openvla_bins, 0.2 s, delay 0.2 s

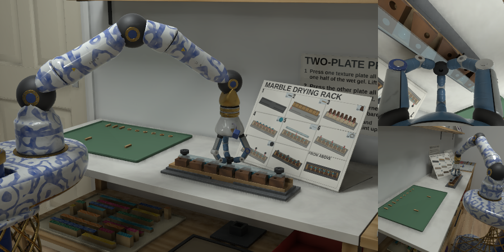R 125 111 1650, 1 97 26, -93 -9 36, 26, tips 0 -22 132, 19 10 131, -18 11 131. Base. Camera 597, -1 -97 -26

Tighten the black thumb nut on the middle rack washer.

129 128 128 129 214 151 42 128 128 128 128 128 128 128 128 128 128 128 128
